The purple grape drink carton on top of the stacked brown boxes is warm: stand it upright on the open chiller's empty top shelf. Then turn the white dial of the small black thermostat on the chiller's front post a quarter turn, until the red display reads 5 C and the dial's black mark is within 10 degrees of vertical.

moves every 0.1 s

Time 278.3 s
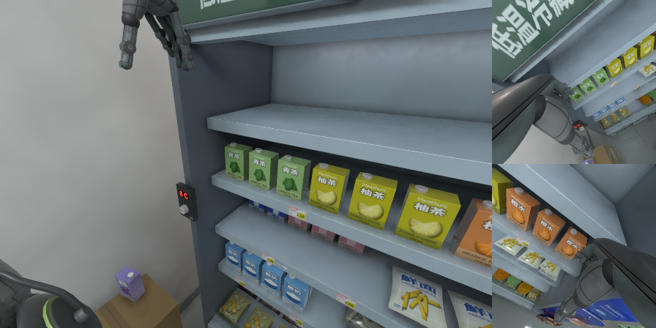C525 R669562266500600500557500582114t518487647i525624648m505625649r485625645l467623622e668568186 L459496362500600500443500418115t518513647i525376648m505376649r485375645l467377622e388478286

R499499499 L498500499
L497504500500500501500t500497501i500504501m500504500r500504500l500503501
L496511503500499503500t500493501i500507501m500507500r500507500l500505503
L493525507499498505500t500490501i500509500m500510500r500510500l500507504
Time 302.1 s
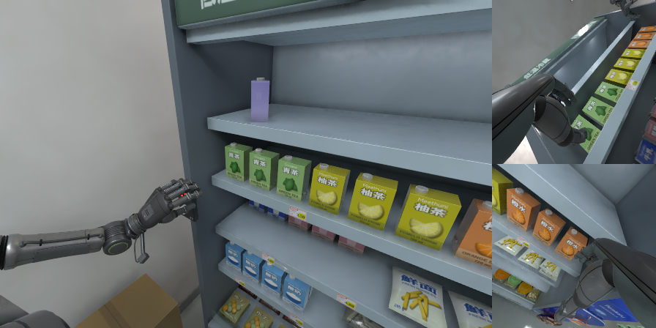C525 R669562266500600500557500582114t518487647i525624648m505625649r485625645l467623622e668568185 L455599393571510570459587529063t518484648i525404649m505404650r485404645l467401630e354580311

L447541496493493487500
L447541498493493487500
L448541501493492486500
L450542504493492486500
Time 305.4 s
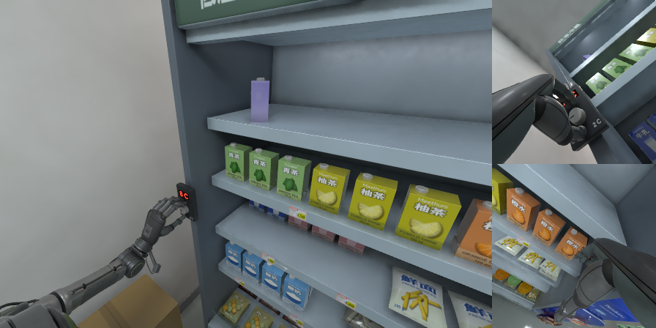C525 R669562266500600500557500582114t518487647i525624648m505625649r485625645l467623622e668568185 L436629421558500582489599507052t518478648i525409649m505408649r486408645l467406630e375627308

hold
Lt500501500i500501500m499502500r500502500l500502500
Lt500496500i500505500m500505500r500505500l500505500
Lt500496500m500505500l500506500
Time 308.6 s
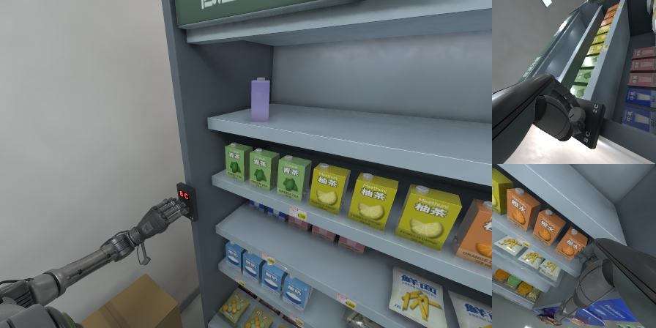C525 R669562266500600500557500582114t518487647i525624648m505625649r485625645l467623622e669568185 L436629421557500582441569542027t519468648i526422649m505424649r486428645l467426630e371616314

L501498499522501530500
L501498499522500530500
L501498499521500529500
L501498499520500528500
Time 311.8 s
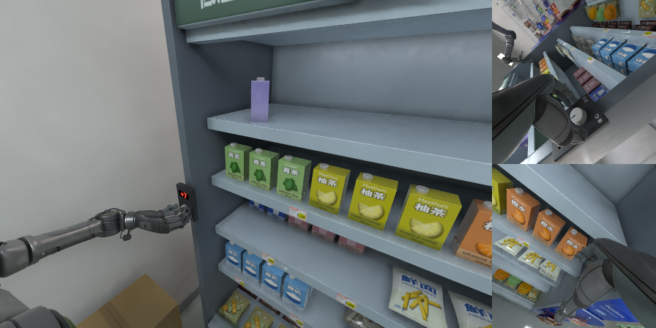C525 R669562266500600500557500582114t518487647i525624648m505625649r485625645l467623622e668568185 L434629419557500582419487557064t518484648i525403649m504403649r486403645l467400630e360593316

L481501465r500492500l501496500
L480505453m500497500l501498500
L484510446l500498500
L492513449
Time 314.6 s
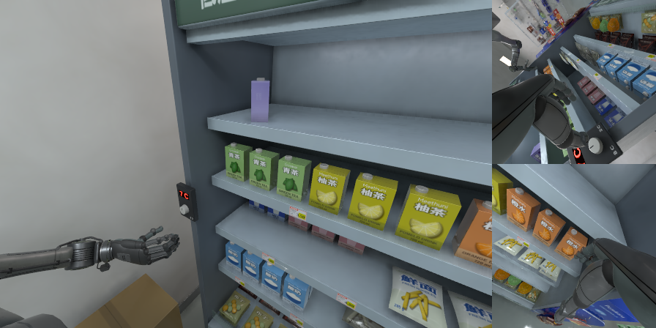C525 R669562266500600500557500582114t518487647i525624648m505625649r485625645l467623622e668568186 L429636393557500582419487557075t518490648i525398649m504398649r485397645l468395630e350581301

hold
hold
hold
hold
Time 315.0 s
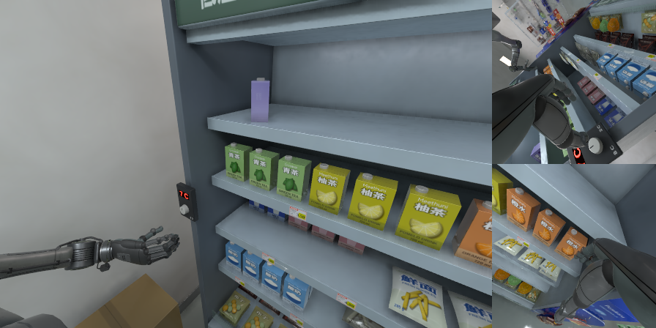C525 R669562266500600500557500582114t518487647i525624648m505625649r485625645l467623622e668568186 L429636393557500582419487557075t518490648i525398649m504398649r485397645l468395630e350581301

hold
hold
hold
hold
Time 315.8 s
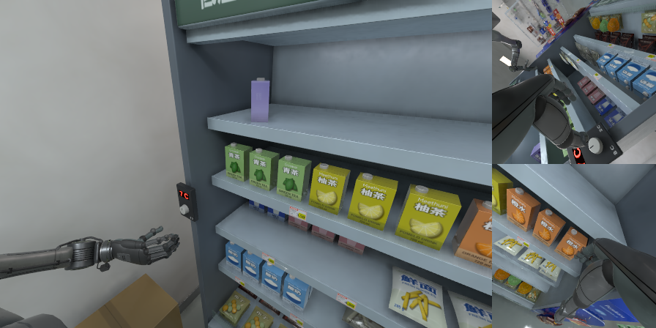C525 R669562266500600500557500582114t518487647i525624648m505625649r485625645l467623622e668568186 L429636393557500582419487557075t518490648i525398649m504398649r485397645l468395630e350581301

hold
hold
hold
hold
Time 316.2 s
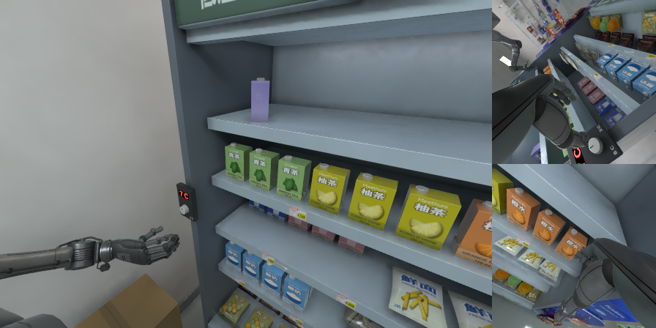C525 R669562266500600500557500582114t518487647i525624648m505625649r485625645l467623622e668568186 L429636393557500582419487557075t518490648i525398649m504398649r485397645l468395630e350581301

hold
hold
hold
hold
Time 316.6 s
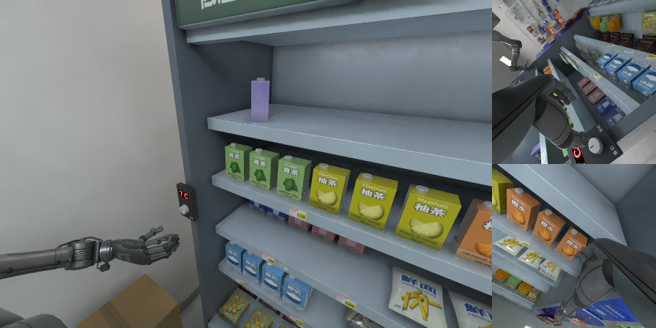C525 R669562266500600500557500582114t518487647i525624648m505625649r485625645l467623622e668568186 L429636393557500582419487557075t518490648i525398649m504398649r485397645l468395630e350581301

hold
hold
hold
hold
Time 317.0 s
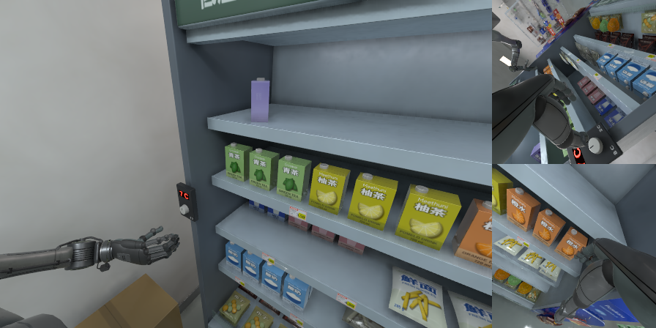C525 R669562266500600500557500582114t518487647i525624648m505625649r485625645l467623622e668568186 L429636393557500582419487557075t518490648i525398649m504398649r485397645l468395630e350581301

hold
hold
hold
hold
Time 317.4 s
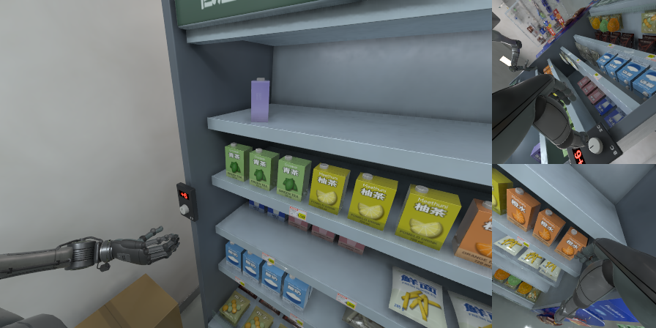C525 R669562266500600500557500582114t518487647i525624648m505625649r485625645l467623622e668568186 L429636393557500582419487557075t518490648i525398649m504398649r485397645l468395630e350581301

hold
hold
hold
hold
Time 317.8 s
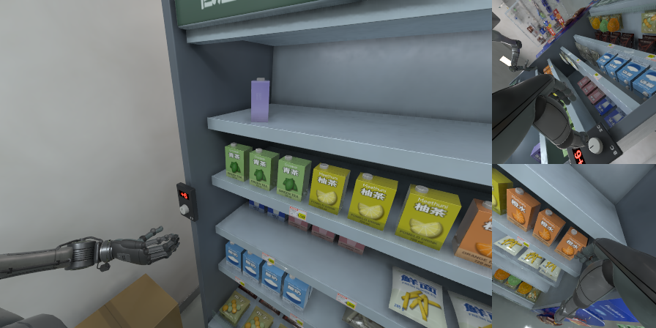C525 R669562266500600500557500582114t518487647i525624648m505625649r485625645l467623622e668568186 L429636393557500582419487557075t518490648i525398649m504398649r485397645l468395630e350581301

hold
hold
hold
hold
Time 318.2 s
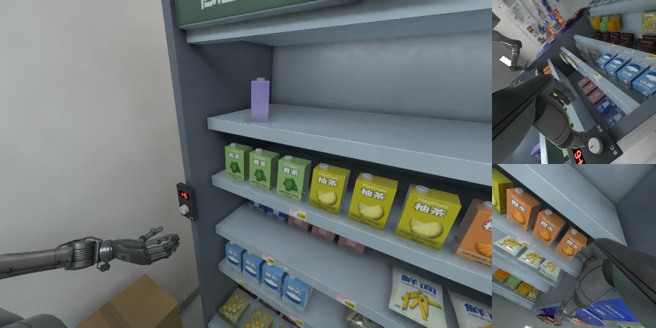C525 R669562266500600500557500582114t518487647i525624648m505625649r485625645l467623622e668568186 L429636393557500582419487557075t518490648i525398649m504398649r485397645l468395630e350581301

hold
hold
hold
hold
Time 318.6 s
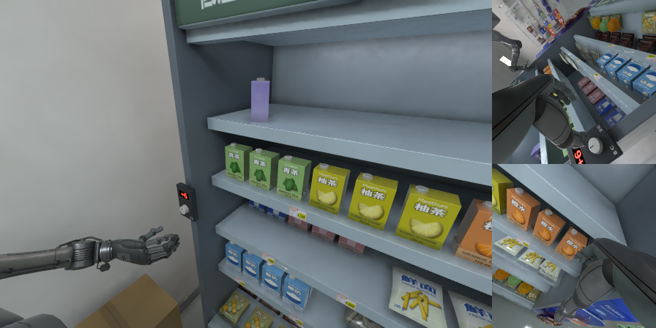C525 R669562266500600500557500582114t518487647i525624648m505625649r485625645l467623622e668568186 L429636393557500582419487557075t518490648i525398649m504398649r485397645l468395630e350581301

hold
hold
hold
hold
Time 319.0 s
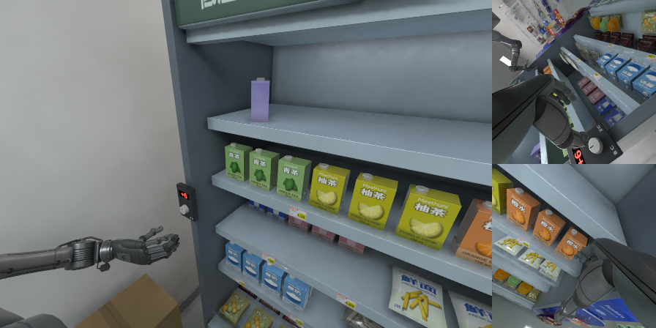C525 R669562266500600500557500582114t518487647i525624648m505625649r485625645l467623622e668568186 L429636393557500582419487557075t518490648i525398649m504398649r485397645l468395630e350581301

hold
hold
hold
hold
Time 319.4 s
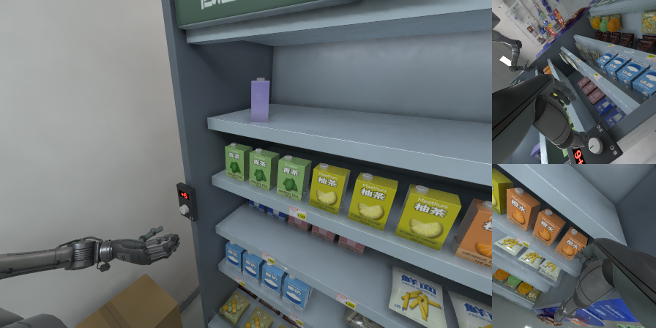C525 R669562266500600500557500582114t518487647i525624648m505625649r485625645l467623622e668568186 L429636393557500582419487557075t518490648i525398649m504398649r485397645l468395630e350581301

hold
hold
hold
hold
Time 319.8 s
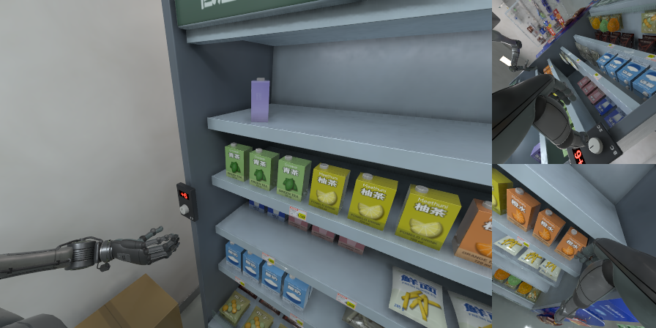C525 R669562266500600500557500582114t518487647i525624648m505625649r485625645l467623622e668568186 L429636393557500582419487557075t518490648i525398649m504398649r485397645l468395630e350581301

hold
hold
hold
hold
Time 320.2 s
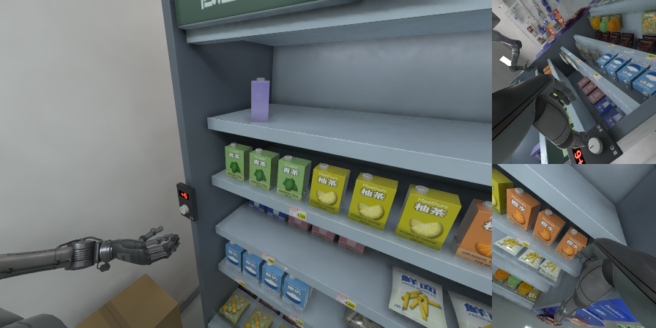C525 R669562266500600500557500582114t518487647i525624648m505625649r485625645l467623622e668568186 L429636393557500582419487557075t518490648i525398649m504398649r485397645l468395630e350581301

hold
hold
hold
hold
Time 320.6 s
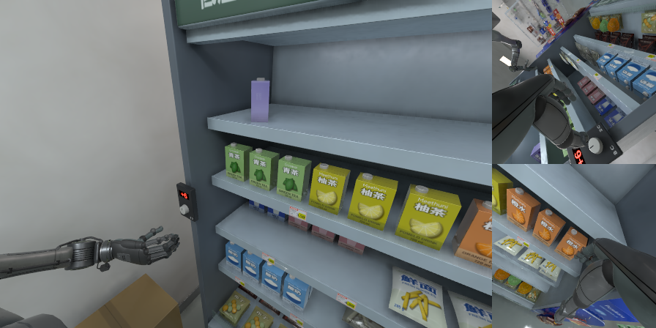C525 R669562266500600500557500582114t518487647i525624648m505625649r485625645l467623622e668568186 L429636393557500582419487557075t518490648i525398649m504398649r485397645l468395630e350581301

hold
hold
hold
hold
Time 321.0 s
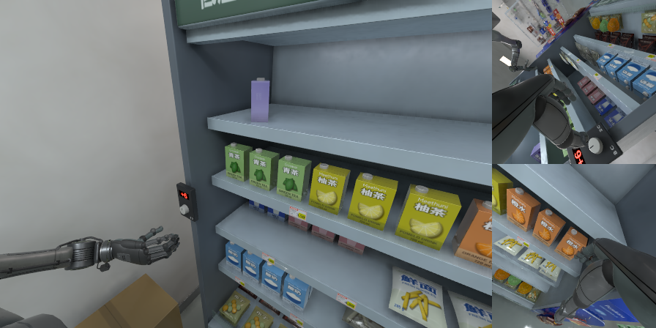C525 R669562266500600500557500582114t518487647i525624648m505625649r485625645l467623622e668568186 L429636393557500582419487557075t518490648i525398649m504398649r485397645l468395630e350581301

hold
hold
hold
hold
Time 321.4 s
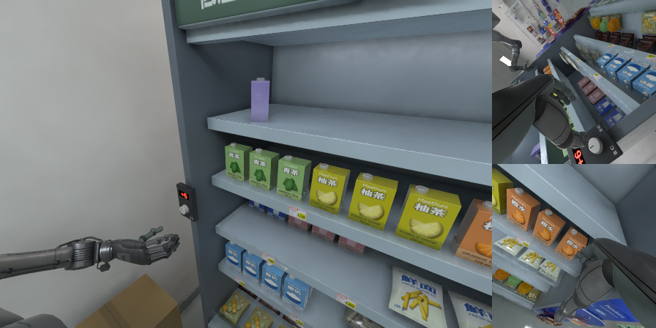C525 R669562266500600500557500582114t518487647i525624648m505625649r485625645l467623622e668568186 L429636393557500582419487557075t518490648i525398649m504398649r485397645l468395630e350581301

hold
hold
hold
hold
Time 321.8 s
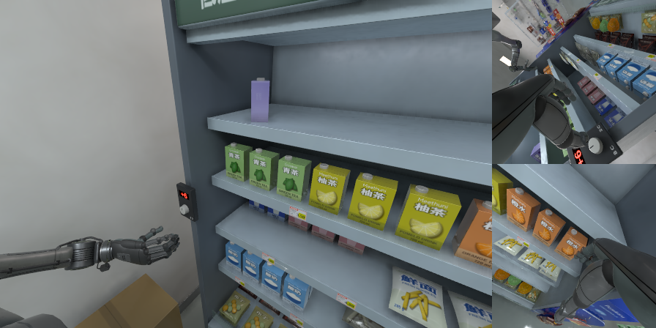C525 R669562266500600500557500582114t518487647i525624648m505625649r485625645l467623622e668568186 L429636393557500582419487557075t518490648i525398649m504398649r485397645l468395630e350581301

hold
hold
hold
hold
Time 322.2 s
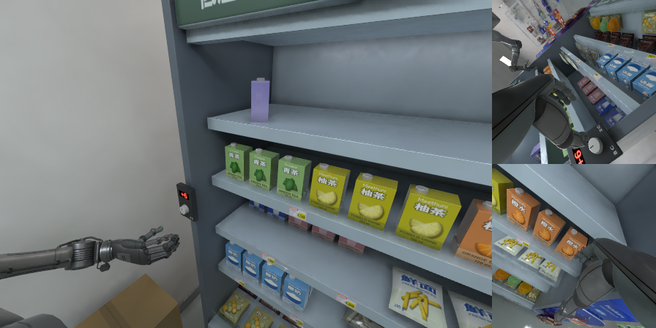C525 R669562266500600500557500582114t518487647i525624648m505625649r485625645l467623622e668568186 L429636393557500582419487557075t518490648i525398649m504398649r485397645l468395630e350581301

hold
hold
hold
hold
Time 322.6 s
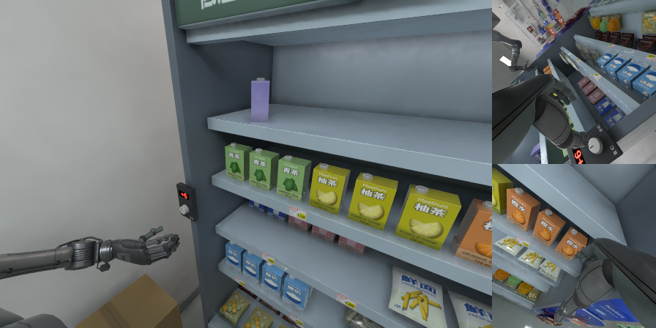C525 R669562266500600500557500582114t518487647i525624648m505625649r485625645l467623622e668568186 L429636393557500582419487557075t518490648i525398649m504398649r485397645l468395630e350581301

hold
hold
hold
hold
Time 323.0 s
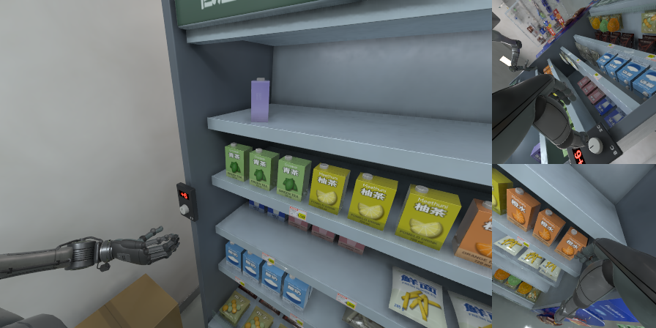C525 R669562266500600500557500582114t518487647i525624648m505625649r485625645l467623622e668568186 L429636393557500582419487557075t518490648i525398649m504398649r485397645l468395630e350581301

hold
hold
hold
hold
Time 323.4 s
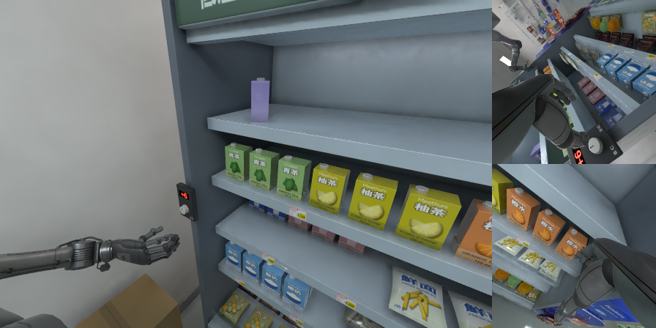C525 R669562266500600500557500582114t518487647i525624648m505625649r485625645l467623622e668568186 L429636393557500582419487557075t518490648i525398649m504398649r485397645l468395630e350581301

hold
hold
hold
hold
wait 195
done
